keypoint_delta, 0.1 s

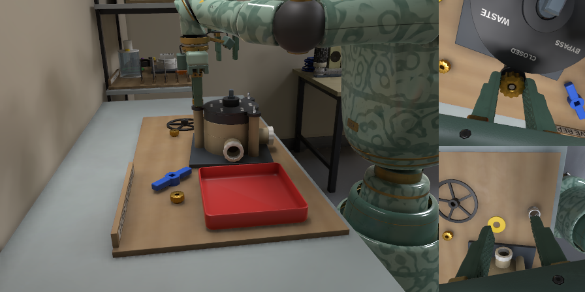R 22 152 1131, 1 100 1, 93 -1 36, 44. L -58 219 861, 0 100 2, 16 2 -99, 27. Base. Camera 372, -1 37 93, 100 2 0

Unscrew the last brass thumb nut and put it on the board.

R500500500 L500500501505499530496500470 B500500500
